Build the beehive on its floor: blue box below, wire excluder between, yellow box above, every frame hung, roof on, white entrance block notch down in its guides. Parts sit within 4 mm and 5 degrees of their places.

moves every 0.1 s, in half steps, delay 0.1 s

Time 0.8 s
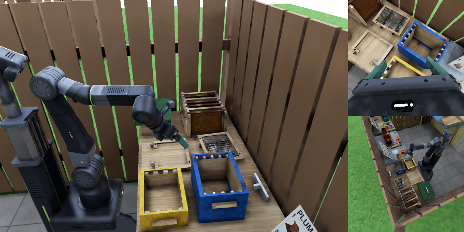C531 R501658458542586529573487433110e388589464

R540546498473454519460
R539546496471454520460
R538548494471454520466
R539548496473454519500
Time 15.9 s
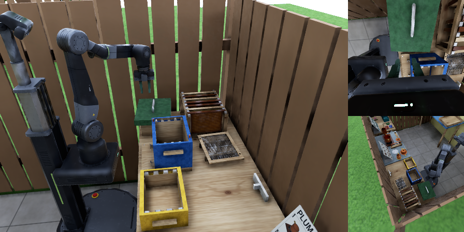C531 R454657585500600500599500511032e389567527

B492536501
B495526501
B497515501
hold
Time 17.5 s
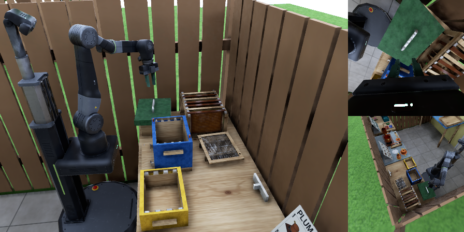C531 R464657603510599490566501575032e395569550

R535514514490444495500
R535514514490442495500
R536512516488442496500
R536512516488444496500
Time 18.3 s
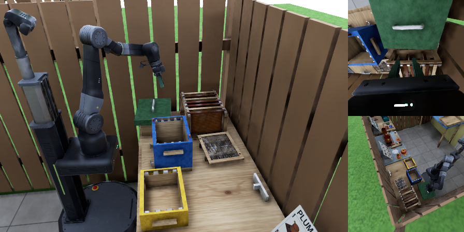C531 R480663610526596487486517597032e402572561

R536512516485444499500
R536512516484444498500
R535512514482444498500
R534512515482446498500
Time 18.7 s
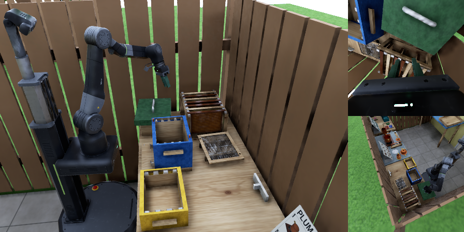C531 R488665614532594487447529579032e407575565

R534512517482446498500
R534512517480446499500
R536514516480446499500
R535512514480446497500
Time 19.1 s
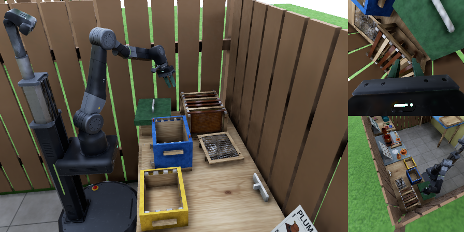C531 R496667618538592488420539546032e411577570

R535512514478446498500
R534512515478446498500
R534512517478446498500
R534510515478448498500
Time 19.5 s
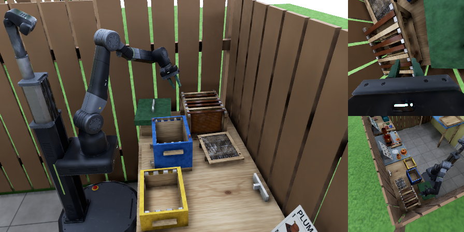C531 R504670622544589489411545503032e415580574

R534512515476448499500
R534512515475448497500
R534512517475448497500
R534510515475448497500
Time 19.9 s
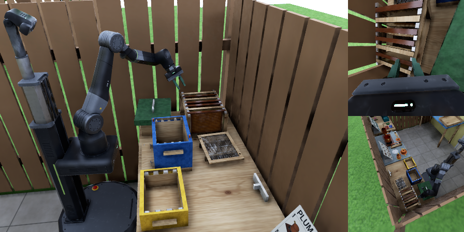C531 R512672626550586491419543460032e419583577

R534512515474448495500
R534512515474448495500
R532510518473448496500
R532512516473448496500
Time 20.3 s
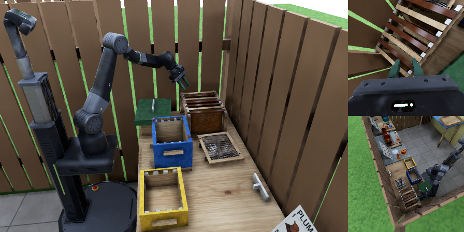C531 R519674629555583495444533424032e423587580

R532512516474448495500
R534514515474450495500
R534514517473450496500
R532518516473450496500
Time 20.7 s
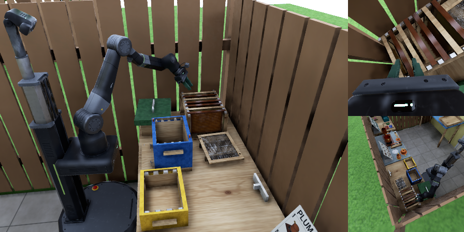C531 R527677633559581500479515404032e428590583

R530520516477452496500
R522524513481462496500
R515524507486474497500
R507514502493486498500
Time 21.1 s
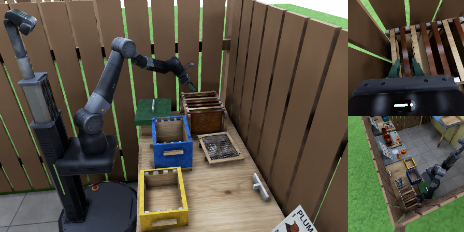C531 R532682636560580505508501400032e432594585

hold
hold
R498500501
R500504500
R513518501
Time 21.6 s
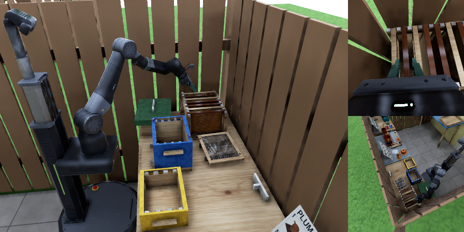C531 R532683637560580506510500400032e432594585

R526534501
R533546502
R533548502
R529540502
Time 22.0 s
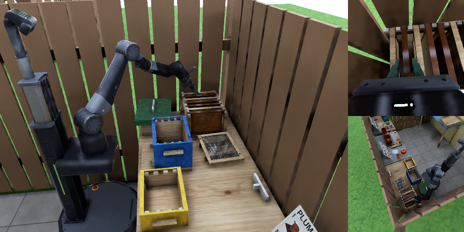C531 R538690637560580506510500400032e438601588

R522528500
R510516498
R502506499
hold
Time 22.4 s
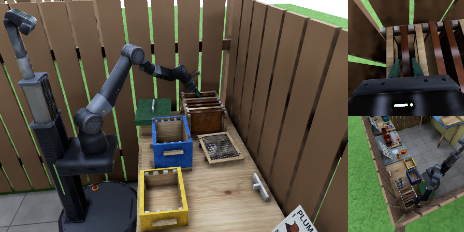C531 R542696638560580506510500400032e441604590

R497500499500500500468
R497500499
hold
hold
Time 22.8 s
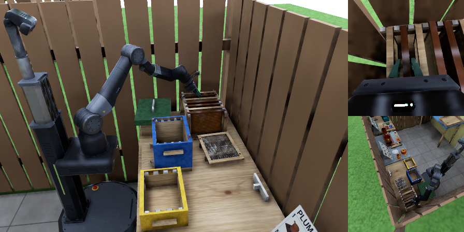C531 R542696638560580506509500400020e441604590

hold
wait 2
R500470500
R499436498
R497408499
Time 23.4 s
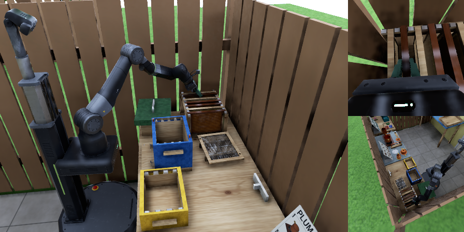C531 R542689638560580506510500400020e439602588

R497396499
R497390499
R499390496
R498390494502502499500
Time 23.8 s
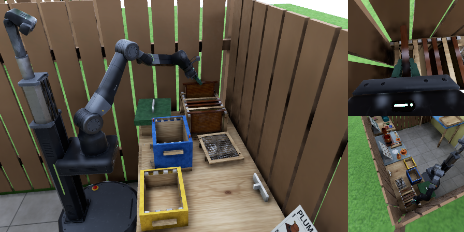C531 R542665638560580506510500400020e434595584

R492394486502506499500
R479410461500516500500
R465432436500526500500
R456462418500532500500
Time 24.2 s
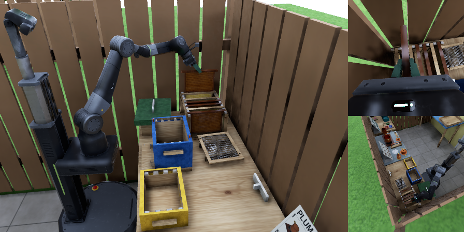C531 R538646630560580500498501400020e428588578

R450488408500534500500
R449500406498536501500
R447502407498538501500
R447504407500538500500
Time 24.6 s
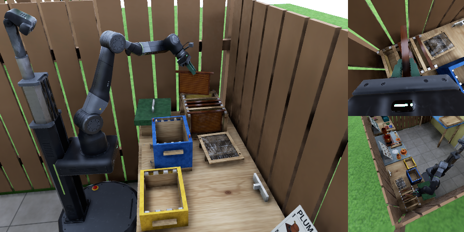C531 R527644610558580483472500404019e419580569

R445504407500536500500
R445504407498536501500
R447504407498538501500
R447504407500538500500
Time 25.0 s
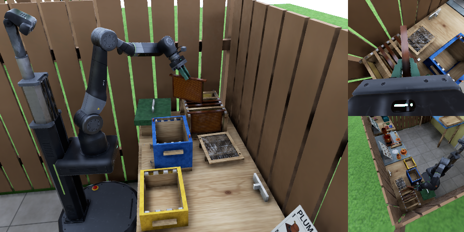C531 R516644590551580468447500415019e412575560

R445504407500538500500
R443504408500538500500
R444504410500536500500
R444502410499536503500
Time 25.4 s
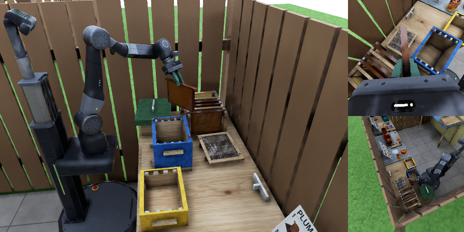C531 R504644570541580456426501433019e405571552

R445504407499538503500
R444504410500538500500
R444504410500536500500
R444504410498536501500
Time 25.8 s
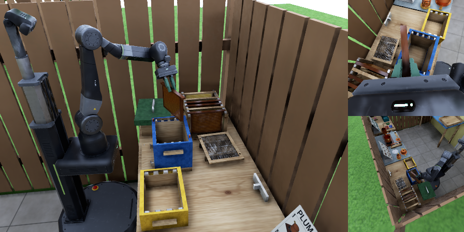C531 R492645550527580447410501456019e398569544

R445506412498538501500
R446508414500538500500
R447512417500534500500
R458520435500526500500
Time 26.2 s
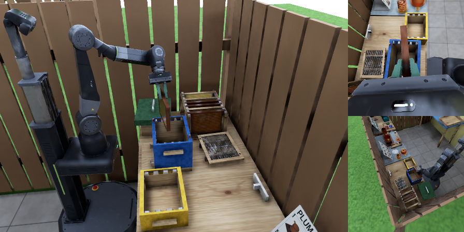C531 R480646531511580441402501482019e393568539

R471524458498518501500
R486516480498510501500
R495506493
hold
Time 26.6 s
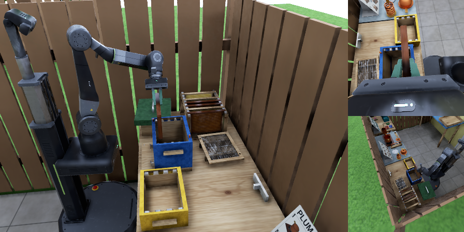C531 R477649525506580440400500491020e392567538

R500502500
R500506500
R500530500
R500558500
R502584499
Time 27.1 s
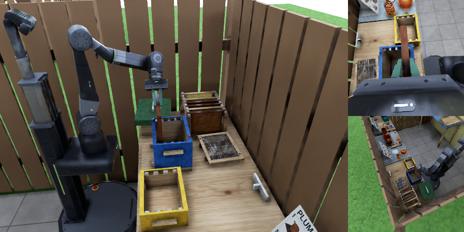C531 R477653525506580440400500491019e395568539

R502598499
R500606500
R500604500
R501590502
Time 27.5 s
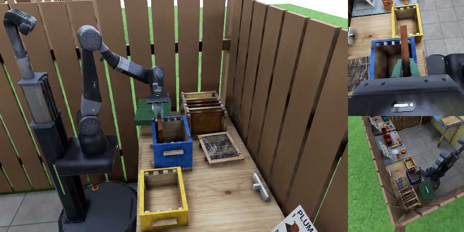C531 R477675525506580440400500491019e408571545

R499574503
R498556501
R500540500
R500520500
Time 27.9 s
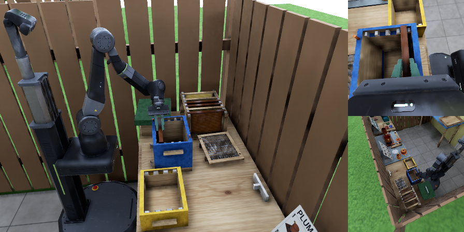C531 R477690525506580440400500491019e417574549

R498506501
hold
hold
R500502500
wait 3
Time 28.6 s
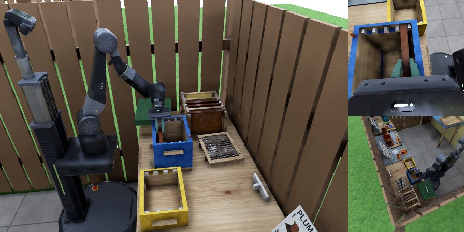C531 R477691525506580440400500491019e417574549

hold
hold
hold
hold
R500502500500500500510
R500502500500500500507
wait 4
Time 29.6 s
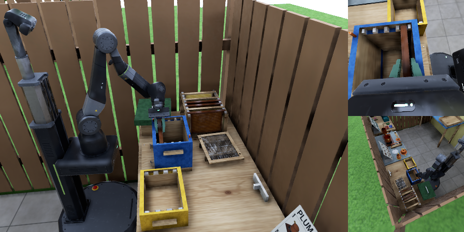C531 R477691525506580440400500491026e417574549

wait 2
R497476499
R497452499
R499448498
R503460503500498500500
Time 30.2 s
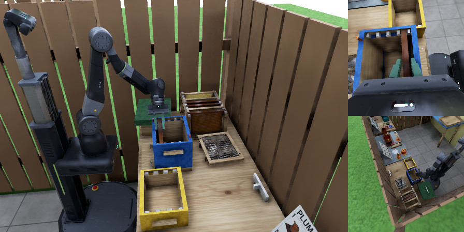C531 R477683525506580440400500491026e411572546

R514474520501490502500
R528486541501478502500
R545494562500468500500
R555498577500460500506
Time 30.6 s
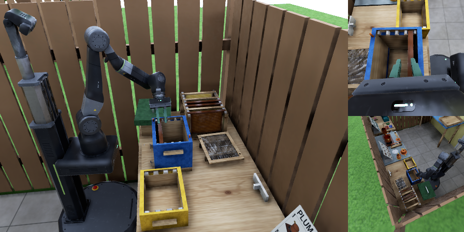C531 R483678533514580442403500476027e409571548

R561500586502454499500
R561500588503452501500
R560502590501454502500
R560502590502454499500
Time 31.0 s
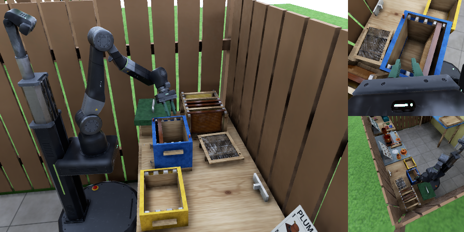C531 R496678553532581450417499444032e413574554

R561504592502452499500
R560502590502452499500
R561502592503452501500
R561502592503452501500
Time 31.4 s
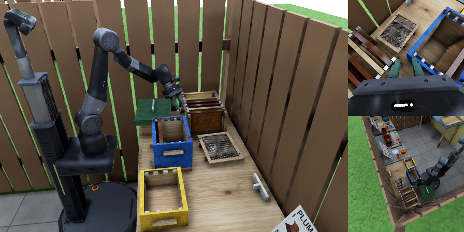C531 R509678574547581466442499418033e417576560

R559502593502454499500
R558502591502454499500
R557502592503452501500
R557504592503452501500
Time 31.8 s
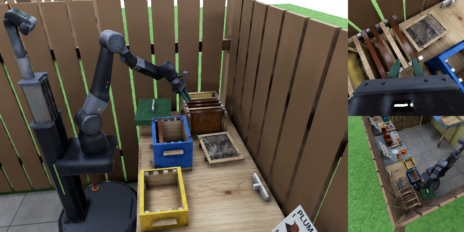C531 R522678594555582484474499403033e423581566

R556508590502454499500
R552512585502456499500
R540516564502466499500
R526520539502478499500
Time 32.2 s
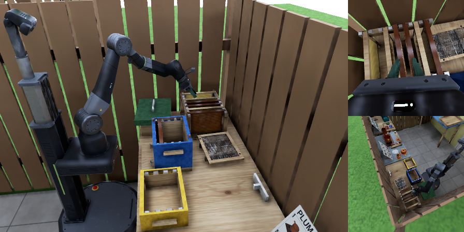C531 R533681612557582502505499400033e430587573

R512514519
hold
R499502498
hold
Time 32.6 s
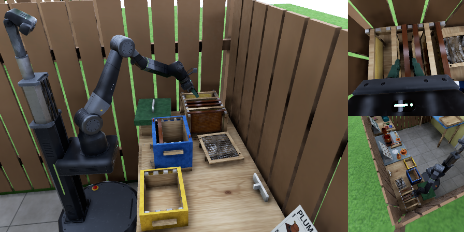C531 R534682615557582505509500400032e432588574

hold
hold
R499500498
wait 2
R511518500
R523538500
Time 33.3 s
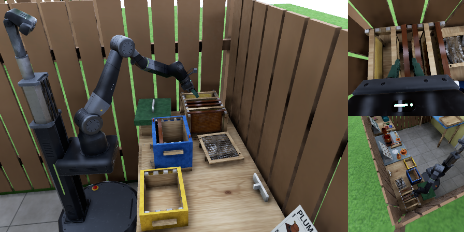C531 R535684615557582505509500400032e433589574

R532548500501498502500
R533546502
R527542503
R518532502
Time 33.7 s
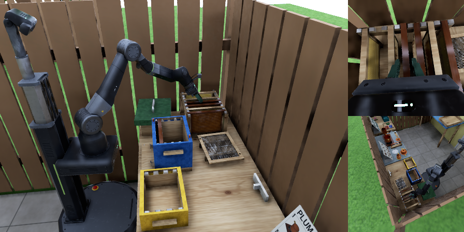C531 R542694615556583506510500400032e441596578

R508516499
hold
R499500498
R500500500499500498468
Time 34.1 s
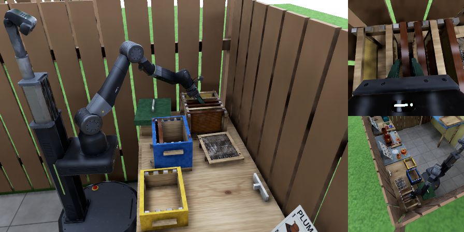C531 R543696615556582506510500400032e442597578

hold
R497500499500500500500
hold
hold
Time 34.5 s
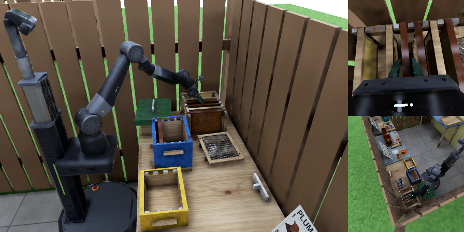C531 R543696615557582506510500400020e442597578

hold
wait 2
R500470500
R500438500
R497410499
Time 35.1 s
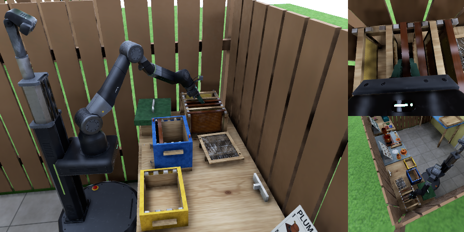C531 R544691616557582506510500400019e440595577

R499398498
R499390498
R499392498
R496392495500502500500
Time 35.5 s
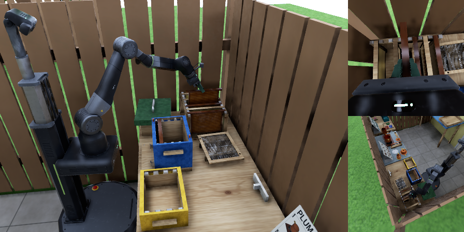C531 R544669615557582506510500400019e433588572

R493396488500506500500
R482410469500516500500
R469432446499526498500
R461460431499532498500
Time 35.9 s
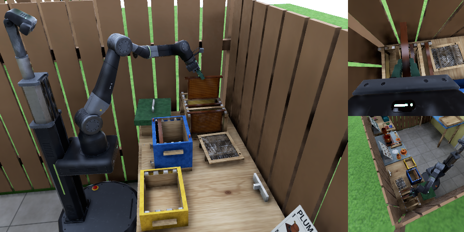C531 R541648610557582501501500400019e426582567

R457484427500536500500
R455498427500536500500
R455502427500536500500
R454502425500536500500
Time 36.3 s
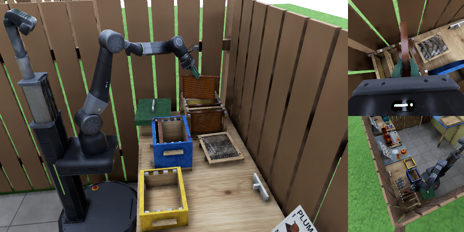C531 R532644595555582486475500403019e419577561

R454502425500536500500
R453502428498536501500
R453502428498538501500
R453502428501538502500
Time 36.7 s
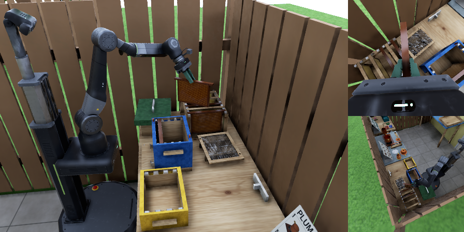C531 R522644579549582471450500414019e413574555

R453502428501536502500
R453502428498536501500
R451502429498536501500
R451504429500536500500
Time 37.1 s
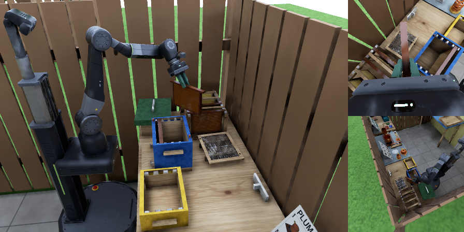C531 R512644563539582459428500431019e408571550

R452502431500536500500
R452502431500536500500
R452502431500536500500
R452504431498536501500
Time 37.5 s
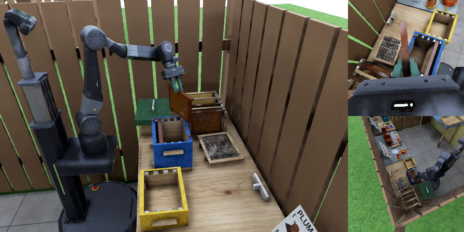C531 R501644547527582450412501453019e403570545

R452504431499536503500
R453506432500536500500
R454512436500534500500
R464518450498526501500
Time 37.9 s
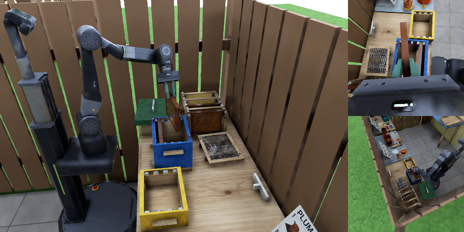C531 R491645532512582445402500479019e400569541

R476520466498518501500
R487514483
R496506495500502500500
hold
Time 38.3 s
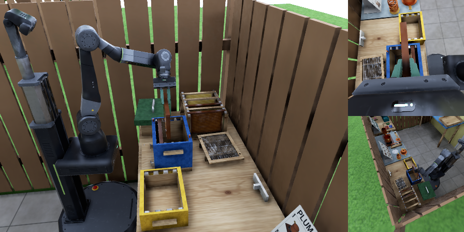C531 R487649525505582443400500490019e400569541

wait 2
R501502502
hold
R501502502
hold
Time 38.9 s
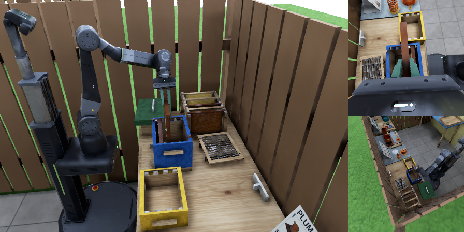C531 R487649526505582443400500490019e400569541

hold
hold
R497524508
R495552515
R495580510
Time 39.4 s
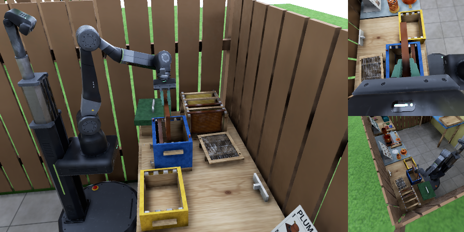C531 R486654527505582443400500490019e402569542

R497596503
R498606501
R500608500
R500596500
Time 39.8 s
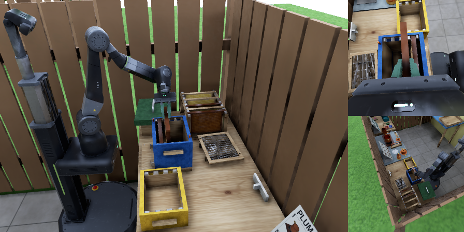C531 R486677528505582443400500490019e413572546

R498580501
R498560501
R497542499
R497522499
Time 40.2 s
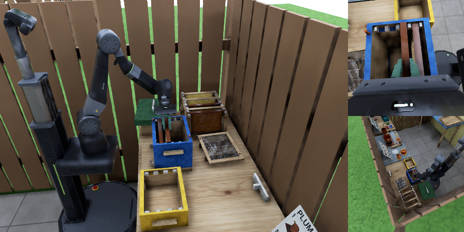C531 R486690528505582443400500490019e422576550

hold
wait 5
R500502500500500500510
R500502500500500500507
hold
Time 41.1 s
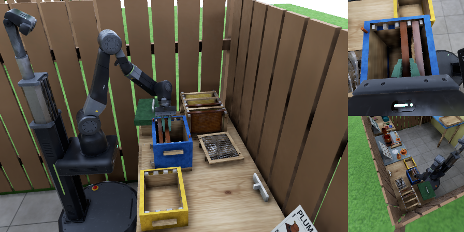C531 R486691528505582443400500490030e422576550

hold
hold
hold
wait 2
R500474500
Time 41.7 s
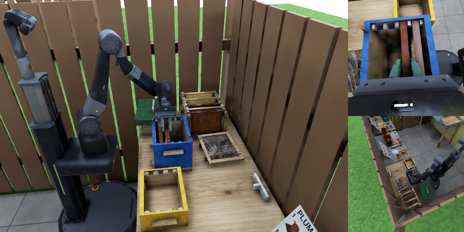C531 R486691528505582443400500490026e422576550

R500448500
R500446500
R504460505500496500500
R521476526500482500500
